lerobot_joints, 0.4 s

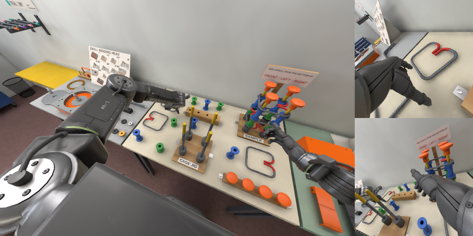R joints 65 83 -91 126 9 -1 137, 456 -179 243, 9 91 -41, 100 -10 0, 0, tips 54 81 67, 19 67 88, 4 70 93, -11 66 89, -27 58 76. L joints 82 30 -119 70 54 -69 133, 622 281 52, 15 -6 -99, -34 -94 0, 59, tips 18 9 104, 13 -89 104, 5 -37 64, -9 -34 59, -19 -33 53. Torso joints 798. Base. Camera 124 29 643, 58 25 -78, 40 -92 0
{"right_j1.pos": 65.0, "right_j2.pos": 82.6, "right_j3.pos": -91.0, "right_j4.pos": 125.6, "right_j5.pos": 9.3, "right_j6.pos": -1.3, "right_j7.pos": 137.5, "right_grip.pos": 0, "right_thumb_x.pos": 54.1, "right_thumb_y.pos": 80.7, "right_thumb_z.pos": 66.8, "right_index_x.pos": 19.3, "right_index_y.pos": 67.3, "right_index_z.pos": 88.1, "right_middle_x.pos": 4.1, "right_middle_y.pos": 70.3, "right_middle_z.pos": 93.4, "right_ring_x.pos": -10.9, "right_ring_y.pos": 65.7, "right_ring_z.pos": 88.9, "right_little_x.pos": -26.9, "right_little_y.pos": 57.9, "right_little_z.pos": 76.2, "left_j1.pos": 81.7, "left_j2.pos": 30.1, "left_j3.pos": -118.7, "left_j4.pos": 70.1, "left_j5.pos": 53.9, "left_j6.pos": -68.8, "left_j7.pos": 133.1, "left_grip.pos": 73, "left_thumb_x.pos": 17.9, "left_thumb_y.pos": 8.8, "left_thumb_z.pos": 103.8, "left_index_x.pos": 13.3, "left_index_y.pos": -88.8, "left_index_z.pos": 103.9, "left_middle_x.pos": 5.2, "left_middle_y.pos": -36.7, "left_middle_z.pos": 63.9, "left_ring_x.pos": -8.5, "left_ring_y.pos": -34.5, "left_ring_z.pos": 58.7, "left_little_x.pos": -18.7, "left_little_y.pos": -33.3, "left_little_z.pos": 52.8, "t1.pos": 798.0, "forward.pos": 0.0, "left.pos": 0.0, "turn_left.pos": 0.0}

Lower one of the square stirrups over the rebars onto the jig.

{"right_j1.pos": 67.0, "right_j2.pos": 81.5, "right_j3.pos": -93.0, "right_j4.pos": 124.8, "right_j5.pos": 9.9, "right_j6.pos": -1.6, "right_j7.pos": 137.3, "right_grip.pos": 0, "right_thumb_x.pos": 53.5, "right_thumb_y.pos": 80.6, "right_thumb_z.pos": 67.0, "right_index_x.pos": 19.2, "right_index_y.pos": 67.7, "right_index_z.pos": 88.2, "right_middle_x.pos": 4.0, "right_middle_y.pos": 70.4, "right_middle_z.pos": 93.1, "right_ring_x.pos": -11.2, "right_ring_y.pos": 65.4, "right_ring_z.pos": 89.0, "right_little_x.pos": -26.6, "right_little_y.pos": 57.2, "right_little_z.pos": 76.3, "left_j1.pos": 81.0, "left_j2.pos": 29.4, "left_j3.pos": -118.6, "left_j4.pos": 68.0, "left_j5.pos": 54.5, "left_j6.pos": -67.9, "left_j7.pos": 131.9, "left_grip.pos": 75, "left_thumb_x.pos": 12.5, "left_thumb_y.pos": 10.9, "left_thumb_z.pos": 103.7, "left_index_x.pos": 12.9, "left_index_y.pos": -88.7, "left_index_z.pos": 103.9, "left_middle_x.pos": 5.1, "left_middle_y.pos": -36.5, "left_middle_z.pos": 62.6, "left_ring_x.pos": -8.8, "left_ring_y.pos": -34.3, "left_ring_z.pos": 55.9, "left_little_x.pos": -18.1, "left_little_y.pos": -32.5, "left_little_z.pos": 50.3, "t1.pos": 798.0, "forward.pos": 18.9, "left.pos": 9.9, "turn_left.pos": 0.0}
